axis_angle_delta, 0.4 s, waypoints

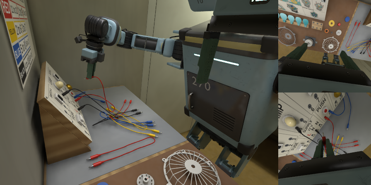R 493 -335 228, 15 -13 -98, -63 -77 0, 10. L 398 220 370, 0 0 -100, 0 -100 0, 110. Base. Camera 621 319 441, -47 -79 -41, -87 48 7

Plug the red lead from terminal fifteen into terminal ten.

right position: 1.7 10.0 -4.1; rotation: 0.14 0.24 0.96 21.6; gripper: 0.0
left position: 0.0 0.0 -0.1
base: 0.0 0.0 0.0
